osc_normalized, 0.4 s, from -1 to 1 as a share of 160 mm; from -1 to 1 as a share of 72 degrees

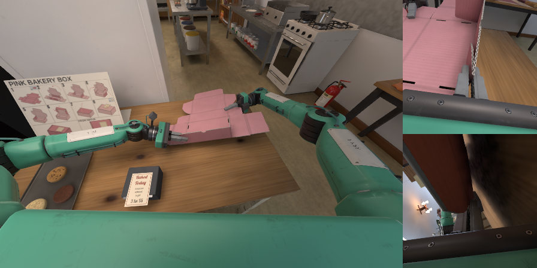R 703 -128 76, -36 92 -19, -10 -24 -97, 3. L 493 82 91, 6 -96 -28, -100 -6 0, 5. Base. Camera 132 2 574, 62 1 -78, 2 -100 0

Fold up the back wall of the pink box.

[-0.005, 0.017, 0.061, 0.007, -0.166, 0.039, 0.99, 0.000, -0.002, -0.006, 0.010, -0.002, -0.001, 1.00, 0.000, 0.000, 0.000]
